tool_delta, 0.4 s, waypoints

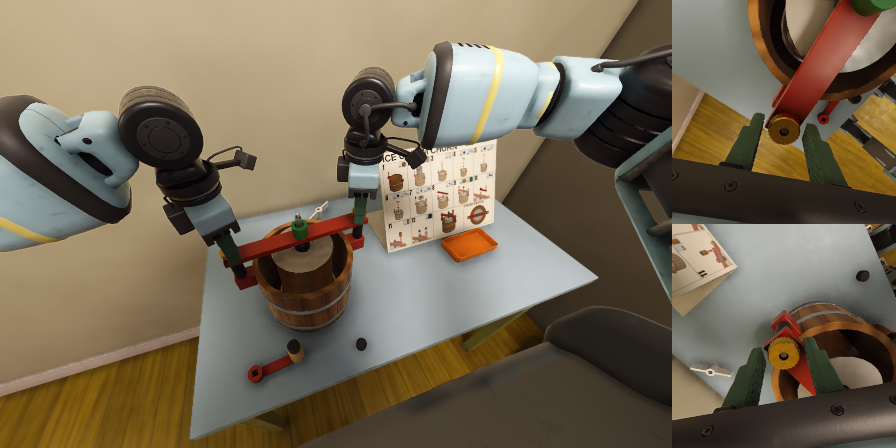R 48 308 348, 0 100 0, -9 0 -100, 41. L -188 306 246, 0 100 0, 65 0 -76, 41. Base. Head -18 45. Camera 549, 0 71 71, 100 0 0

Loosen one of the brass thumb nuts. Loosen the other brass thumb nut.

R500500499500500500461 L500500500500500500463 B500500500
